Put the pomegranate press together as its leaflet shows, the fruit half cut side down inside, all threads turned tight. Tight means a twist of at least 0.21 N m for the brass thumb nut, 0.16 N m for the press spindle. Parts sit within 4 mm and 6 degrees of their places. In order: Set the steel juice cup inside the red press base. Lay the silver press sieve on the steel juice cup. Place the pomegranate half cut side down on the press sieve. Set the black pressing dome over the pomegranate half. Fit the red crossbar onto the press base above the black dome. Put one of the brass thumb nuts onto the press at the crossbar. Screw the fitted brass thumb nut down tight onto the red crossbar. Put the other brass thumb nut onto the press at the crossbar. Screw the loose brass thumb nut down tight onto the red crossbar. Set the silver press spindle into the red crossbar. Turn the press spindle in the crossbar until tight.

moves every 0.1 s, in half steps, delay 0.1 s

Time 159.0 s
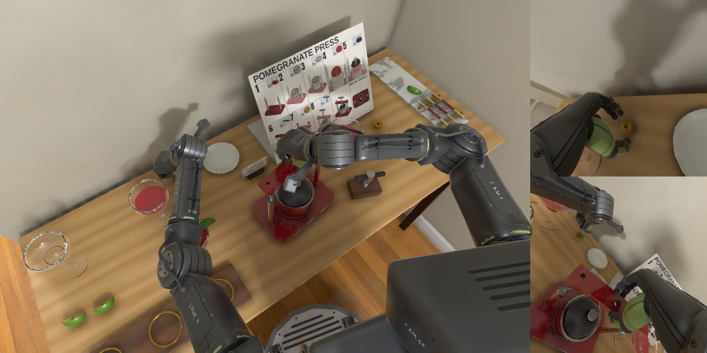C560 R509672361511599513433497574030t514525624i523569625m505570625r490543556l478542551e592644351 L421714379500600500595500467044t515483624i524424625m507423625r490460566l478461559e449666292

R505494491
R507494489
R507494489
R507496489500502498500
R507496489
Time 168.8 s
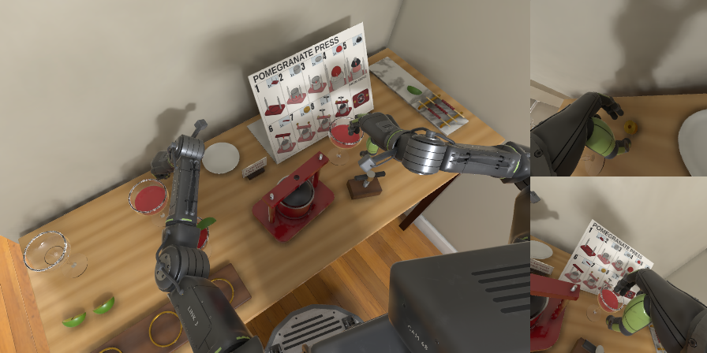C560 R552668376490596527474471592046t515516624i523577625m506578626r490540566l479539559e638648338 L420713377500600500595500467044t515483624i524424625m507423625r490460566l478461559e448666291

R568534569490522499500
R567534571486522498500
R560538570486522498500
R552542569488522498500
R542552571488520498500
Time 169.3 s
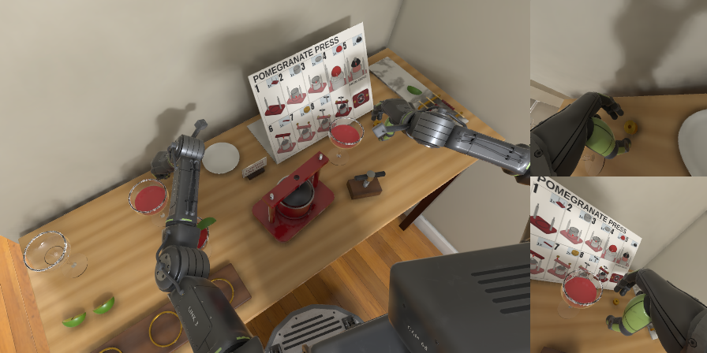C560 R571678395494598519494480598046t515516624i523577625m506578626r490540566l479539559e645648332 L420713377500600500595500467044t515483624i524424625m507423625r490460566l478461559e448666291

R534560572488518498500
R526566571490516497500
R522568570492514499500e457518524
R520572570492514499500
R520570570492516497500
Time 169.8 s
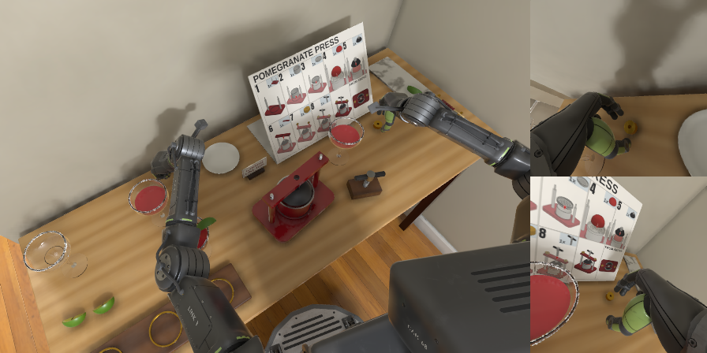C560 R581696415498600508510492599046t515516624i523577625m506578626r490540566l479539559e638653336 L420713377500600500595500467044t515483624i524424625m507423625r490460566l478461559e448666291

R517564560492514497500
R513552551494510499500
R509536535496508499500
R505520522498506498500
R499506510
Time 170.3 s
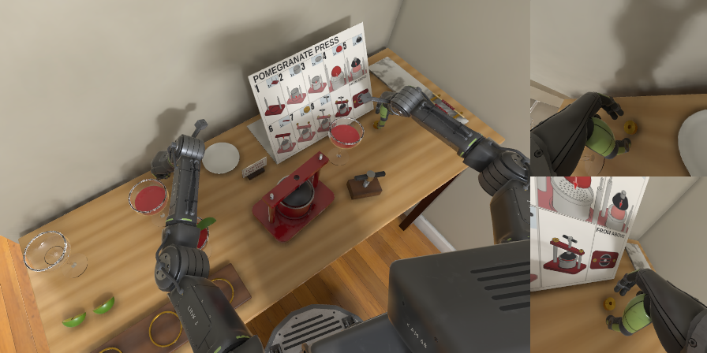C560 R586712430500600500522500598046t515516624i523577625m506578626r490540566l479539559e624657342 L420713378500600500595500467044t515483624i524424625m507423625r490460566l478461559e448666291

hold
hold
hold
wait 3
R497498496
hold
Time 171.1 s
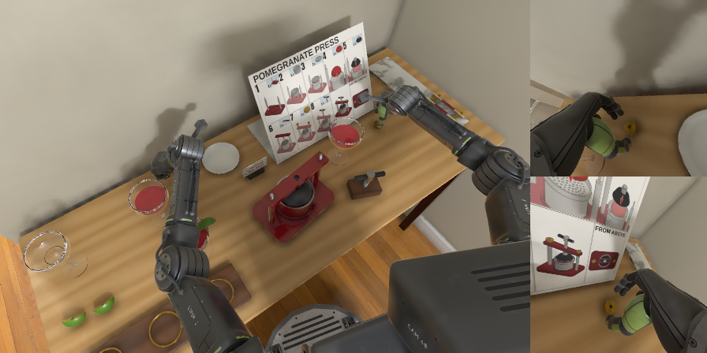C560 R586713432500600500523500597046t515516624i523577625m506578626r490540566l479539559e621658343 L419713377500600500595500467044t515483624i524424625m507423625r490460566l478461559e448666291

hold
hold
L498510500
L497524505
L499532504
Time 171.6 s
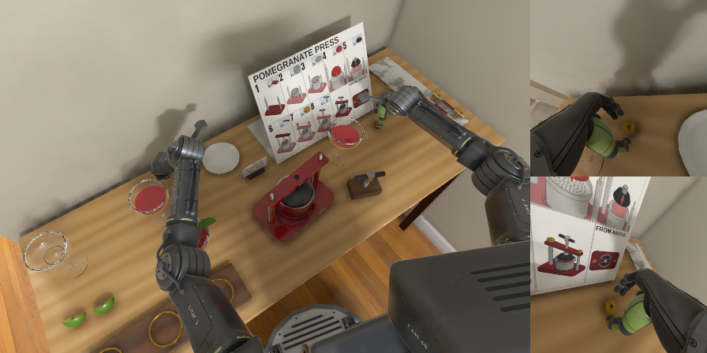C560 R586713432500600500523500597046t515516624i523577625m506578626r490540566l479539559e621658343 L419715378500600500595500467044t515483624i524424625m507423625r490460566l478461559e448666292

L500532502
L500524498
L499512496
hold
hold
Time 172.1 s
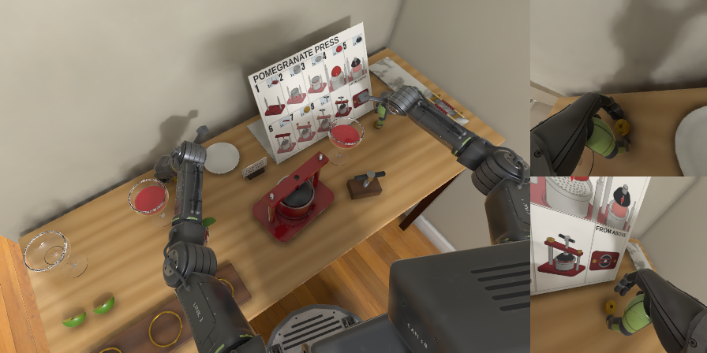C560 R586713432500600500523500597046t515516624i523577625m506578626r490540566l479539559e621658343 L419721379500600500595500467044t515483624i524424625m507423625r490460566l478461559e451667293

hold
hold
hold
L499502496
L499504496
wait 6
Lm499501500
hold
hold
hold
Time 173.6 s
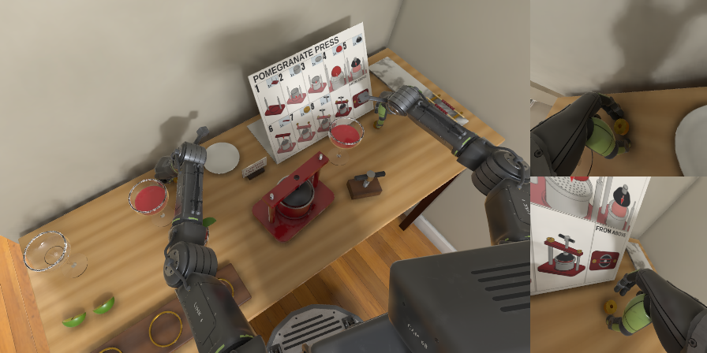C560 R586713432500600500523500597046t515516624i523577625m506578626r490540566l479539559e621658343 L419722379500600500595500467044t515483624i523424625m506424625r490460566l478461559e452667293

Li499500500
hold
Lm501500500
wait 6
L499496496t500495500i500504500m500505500
hold
L500494498i500504500m500505500
Lt500496500i500504500m500505500
Li500504500m500505500
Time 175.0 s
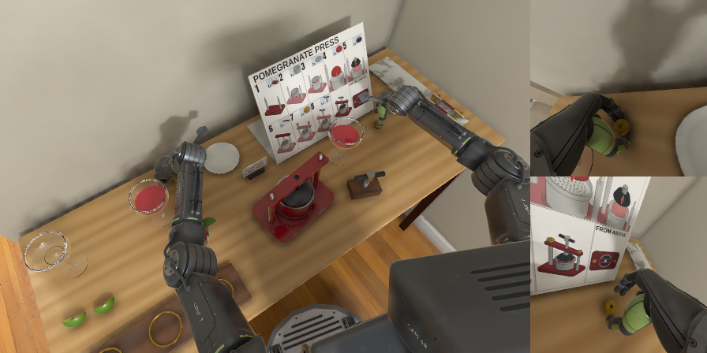C560 R586713432500600500523500597046t515516624i523577625m506578626r490540566l479539559e621658343 L419721379500600500595500467034t515478624i523428625m507429625r490460566l478461559e451667293

Lt500497500i500504500m500505500
Lt500496500i500504500m500505500
Lt500496500i500504500m500505500
Lt500499500i500504500m499500500
Lt500501500i500505500m500499500
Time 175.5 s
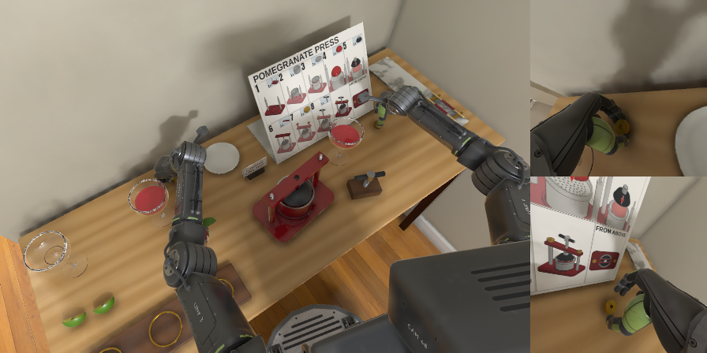C560 R586713432500600500523500597046t515516624i523577625m506578626r490540566l479539559e621658343 L419721379500600500595500467025t515475625i523434625m507436626r490460566l478461559e451667293

Lt500494499i500501500m500503499
Lt501488498i500503499m500506498r500500497l501499498
L501496496t501489498i500501499
L501492496i499503499r500500497l501499497
L499482496t500490497i499504498r500500497
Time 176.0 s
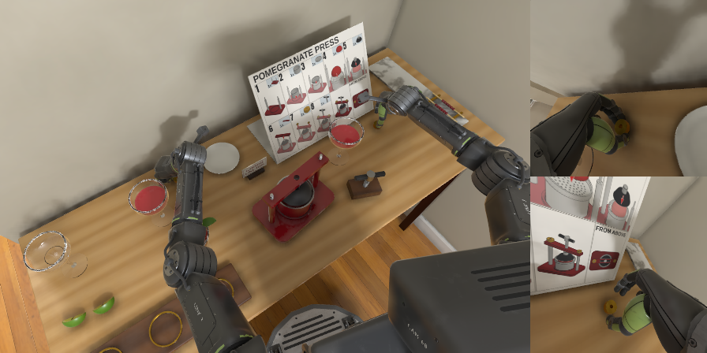C560 R586713432500600500523500597046t515516624i523577625m506578626r490540566l479539559e621658343 L419721379500600500595500467023t516474624i524434625m506436625r490459563l479460558e451667293

L499470496l500500498
L499452496t500491498r500500497l500500498
L501436496t500490498i499505499m500506498r500500497l500500498
L511422492500498500500t500489497l500499498
L524416486500496500500t501487497i499506499m500507498r500499497l500499498
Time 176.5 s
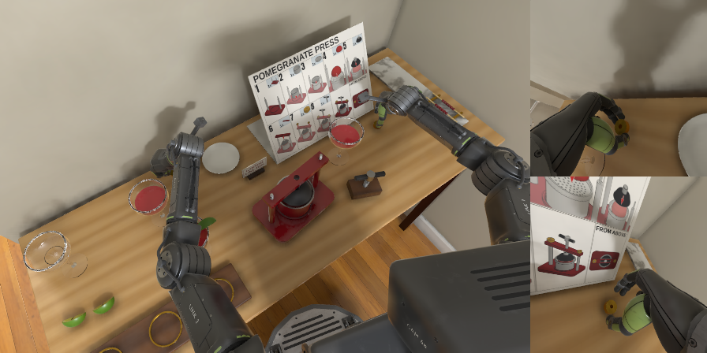C560 R586713432500600500523500597046t515516624i523577625m506578626r490540566l479539559e621658343 L419710379500600500595500468023t515473624i523435625m506436625r490460559l479460554e449665292

L539418478t501486496m500507497l500499498
L552426470500498500500l500499498
L564434465r499499499
L571436462498498498500e498494500
L575438461498498498500e503492506
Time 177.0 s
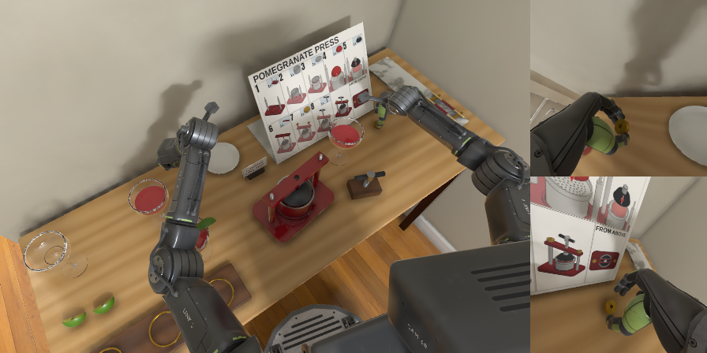C560 R586713432500600500523500597046t515516624i523577625m506578626r490540566l479539559e621658343 L433690372500600501595501470022t516473624i523435625m506436625r490458557l478458551e445664290

L576438463e501484510
L566448470500498500500e477446507
L551458475e460412504
L541466474e466412501
L550466471499498496500e476410501
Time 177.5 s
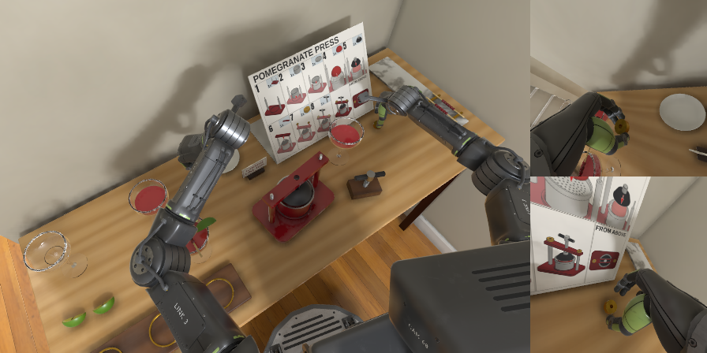C560 R586713432500600500523500597046t515516624i523577625m506578626r490540566l479539559e621658343 L450676364499600501596501471022t516473624i523435625m506436625r490458556l478458551e440653291

L570464464e489402508
Re494498503 L583464458500498498500e504400514
L591470455500496498500t500487497i499507498r500499499e516410516
R500496498 L593476455e529418520
L592480453498496498500e540430525
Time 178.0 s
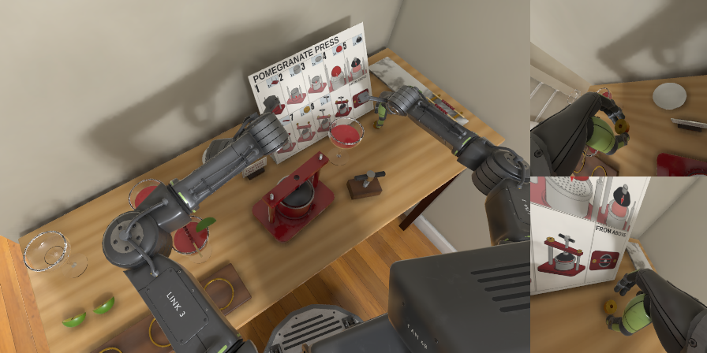C560 R586713432500600500523500597046t515516624i523577625m506578626r490540566l479539559e621658343 L470669353500600501596501473022t516473624i523435625m506436625r490458556l478458551e438629293

L589482455e544440524
L581488458500496498500e546454524
L566494466e539466519
L547500475e532472514
L528504484t499489497i500505499m500506498e523474507
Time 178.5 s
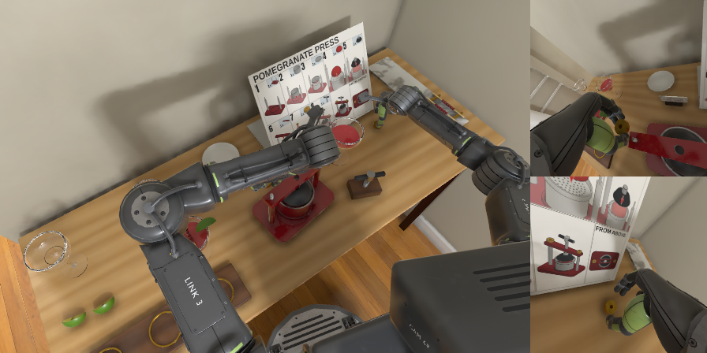C560 R586713432500600500523500597046t515516624i523577625m506578626r490540566l479539559e621657343 L491666343500600500597500476022t516473624i523435625m506436625r490457556l478458551e449614299

L511504490t499490498i500504499m500505498e514480502
L501502496t499491498e508490501
L499500496t500491498e504498501
hold
hold
hold
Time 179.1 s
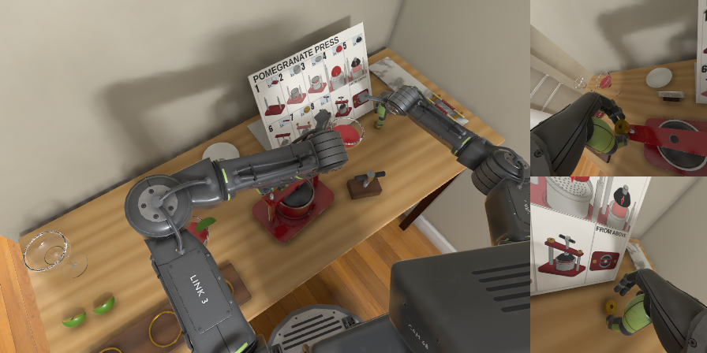C560 R586713432500600500523500597046t515516624i523577625m506578626r490540566l479539559e621658343 L494667342500600500597500476023t515473624i524435625m507436625r490457556l478458551e452609299

L498500498
L497504496e504492499
L497506496e506486499
L497506494e506488499
L497506494e506492499
L497508496e506492499
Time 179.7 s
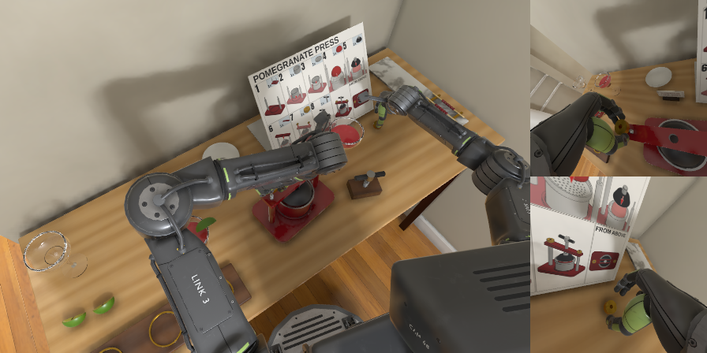C560 R586713432500600500523500597046t515516624i523577625m506578626r490540566l479539559e621657343 L493669341500600500597500476023t515473624i524435625m507436625r490457556l478458551e453607299

L497508496e506490499
L497508494e506490499
L497506494t502490498e508490501
L499508496e508490501
L499508496e508492501
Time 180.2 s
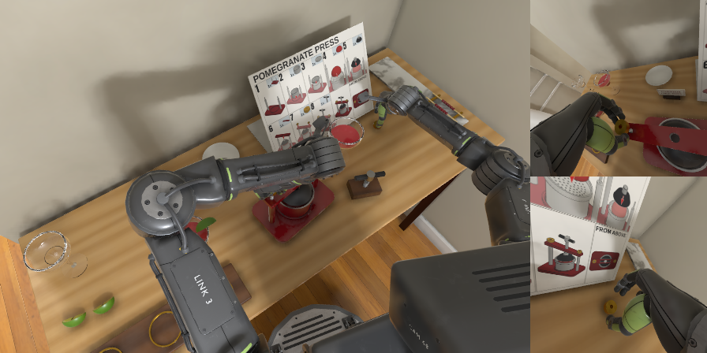C560 R586713432500600500523500597046t515516624i523577625m506578626r490540566l479539559e621658343 L493672341500600500597500476023t515473624i524435625m507436625r490457556l478458551e454604298

L497508496e508492501
L497506496e506494501
L500508498
L500510498
L497508496
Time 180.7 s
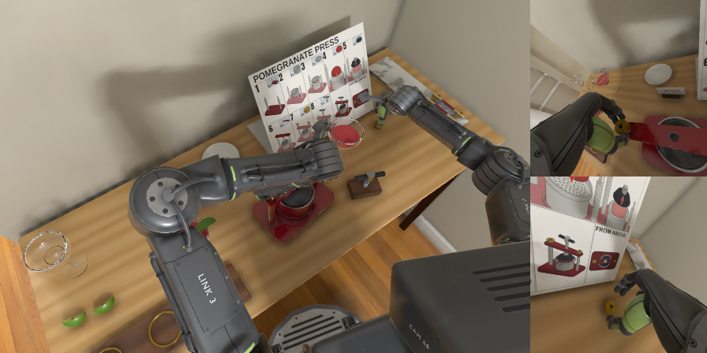C560 R586713432500600500523500597046t515516624i523577625m506578626r490540566l479539559e621657343 L493675341500600500597500476023t516473624i524435625m507436625r490457556l478458551e455602298

L497508496
L497508496
L500508498
L500506498
L500506498t499490498i499504499
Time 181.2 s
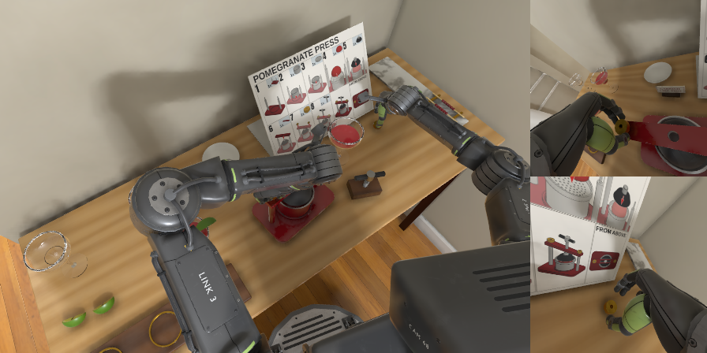C560 R586713432500600500523500597046t515516624i523577625m506578626r490540566l479539559e621657343 L493678341500600500597500476023t516473624i524435625m507436625r490457556l478458551e455604299

L499504496
L499504496
L498498498t500488497i499505499
hold
hold
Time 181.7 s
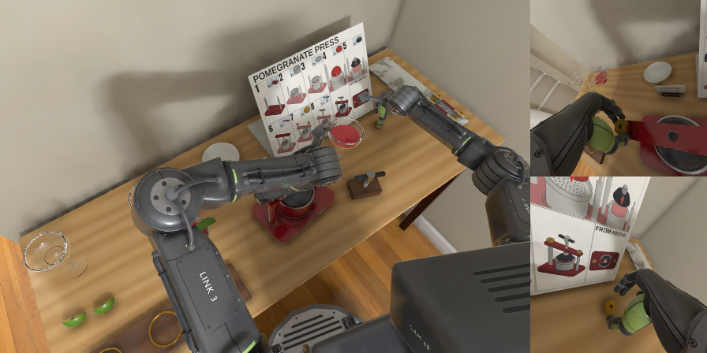C560 R586713432500600500523500597046t515516624i523577625m506578626r490540566l479539559e621657343 L493678341500600500597500476023t516473624i524435625m507436625r490457556l478458551e455604299

hold
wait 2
L500498498500528500500m499506499
L500498498502560502500t501479493i499509497m499510496r500500501
L498498498502584502500t502474491i498513496m499513495
L498498498502598500500i498512496e434496449
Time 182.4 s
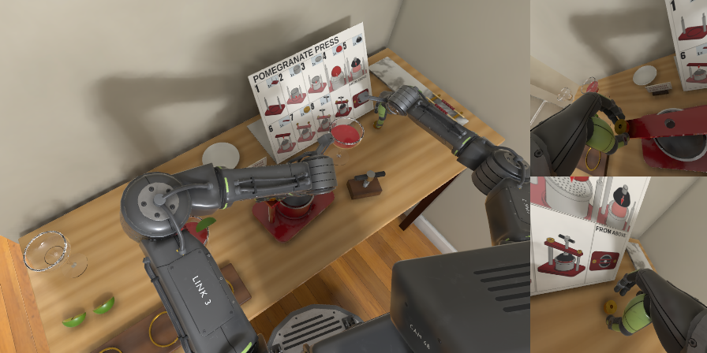C560 R586713432500600500523500597046t515516624i523577625m506578626r490540566l479539559e621657343 L493678341500600500586500449021t516472624i524435625m506436625r490457556l478458551e452604297

L498498500502604500500t502474491i498513496m500513495r500499499
L498498500502606500500t502471489i498514495m500514494e426512432
L498498500500604502500t502468488i498515495m500515494
L498498498502600502500t502468487e444514435
L498498498502588500500t501470488i498514495m500514494e462502447
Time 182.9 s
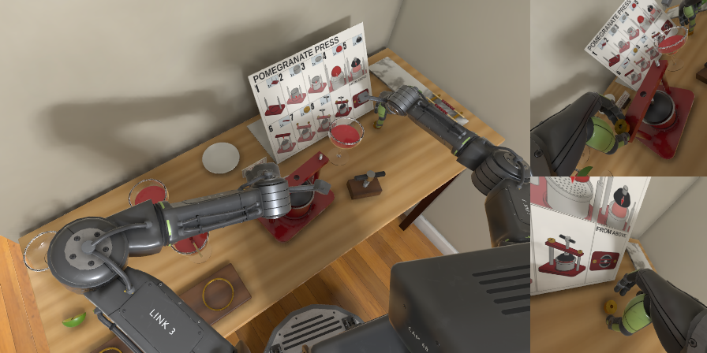C560 R585713432500600500523500597046t515516624i523577625m506578626r490540566l479539559e621657343 L493679341500600499506499400020t517472624i523436625m506438625r490457556l478458551e433605280

L498498498500576500500t500473490i499513496m500513495
L500498500500568500500t499476492i499512496m500511495
L500498500500564500500t499478493i498511497
L498498498500560500500t499479494i498510497m500510496e492516497
L498498498502560500500t499481494i498509497
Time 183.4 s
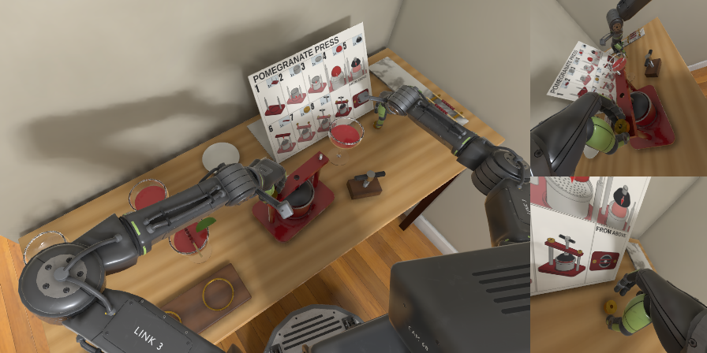C560 R585713432500600500523500597046t515516624i523577625m506578626r490540566l479539559e621657343 L494679341499600499442499419021t516472624i524435625m506437625r490457556l478458551e427607271

L498498498500562500500t498482494m500509496
L498500498500570500500
L500500498500576500500t498481494i499510497m500510496e506552531
L499500496498586500500t499475491i498513496m500513495
L499500496498598500500t499471489i498516495m500515494e535540560
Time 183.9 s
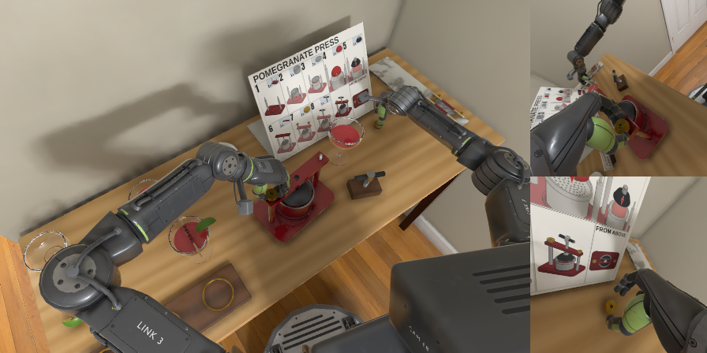C560 R586713432500600500523500597046t515516624i523577625m506578626r490540566l479539559e621658343 L494679341500600500405500470021t516472624i524435625m506437625r490457556l478458551e425618275

L499500494498604500500t500471489m500516493
L499500494500608500500e564522578
L499502492498608502500t501473490i497514495m499515493
L499502492500608502500t501475491i497512496m499513494e577508570
L499502492500600502500t501478493i498510497m499512495e573502558
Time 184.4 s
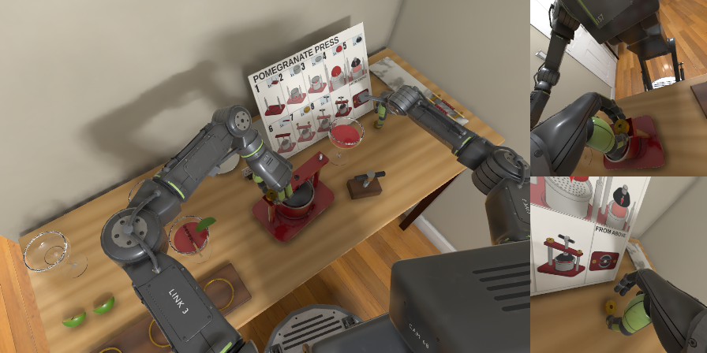C560 R586713432500600500523500597046t515516624i523577625m506578626r490540566l479539559e621657343 L494679341500600500422500562020t514472624i524436625m506437625r490457556l478458551e438625293

L499502492498584502500t501479494i498509498m500511496e563498544
L499500492498558502500
L499500494498528502500t502479494i498508498
Lt502480495i499507498m499508497
L497502494t501483495i499506498
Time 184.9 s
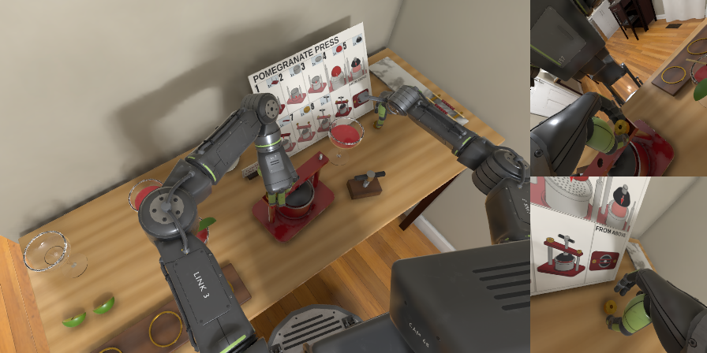C560 R586713432500600500523500597046t515516624i523577625m506578626r490540566l479539559e621658343 L494678341500600500466500594021t514474625i523437625m507437625r490457556l478458551e451625302

Li499505498m500507497
L499498496500500500500t501484495
Lt502484496
hold
hold
L499498496
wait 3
Lt501489497i499504499m500505498
Lt500497500i500501500m500502500
Lt500501500i500499500m500499500
Lt500503500i500497500m500497500
Lt500505500i500494500m500493500r500500501
Lt500507499i500491500m500489499r500501502l500500503
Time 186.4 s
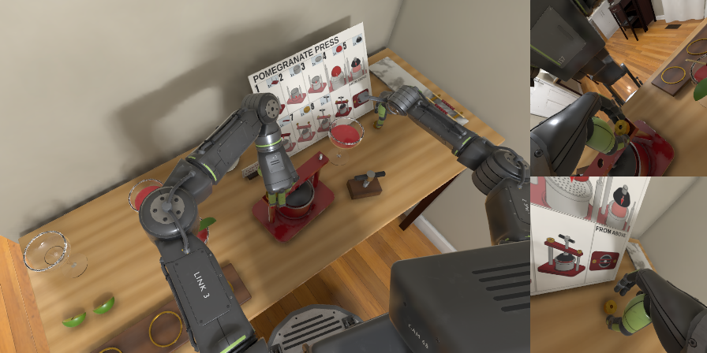C560 R586713432500600500523500597046t515516624i523577625m506578626r490540566l479539559e621658343 L494678341500600500466500594026t515476625i524435625m507435626r490457556l478458551e451625302

Lt500504500i500494500m500492500r500502506l500501504
Lt500501500m500496500r500501503l501503504
L497498496500496500500i500499500r500502506l501502504
L497498496500480500500r500501505l500500503
L499498494500456500500l500500503
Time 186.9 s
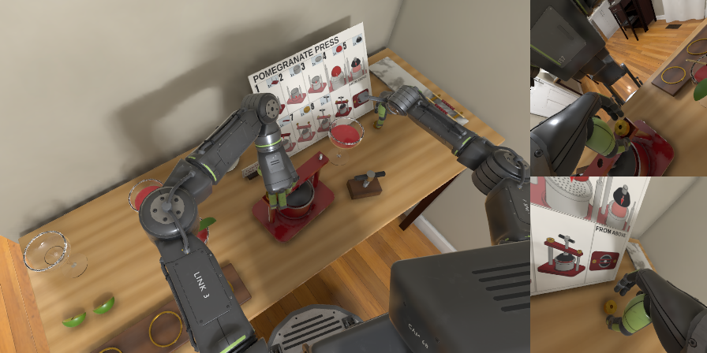C560 R586713432500600500523500597046t515516624i523577625m506578626r490540566l479539559e621658343 L494678341500600500465500594040t515481624i524427625m507426625r490459561l479461556e451625302

L497496496500424500500e451498465
L498492498500400500500r500500501
L498492498500390500500l501500501
L498494498502386498500e429488429
L498494500502386498500
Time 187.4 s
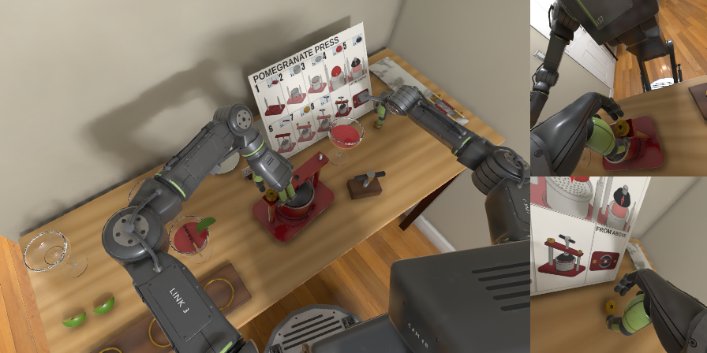C560 R585713432500600500523500597046t515516624i523577625m506578626r490540566l479539559e621658343 L494678340499600499411499546039t515481624i524426625m507426625r490460566l479461559e437625291

L498496500502390498500e449470428
L498496500502400498500
L500494500502408498500e483446454
L502496500502420498500e502428469
L502496498500434498500
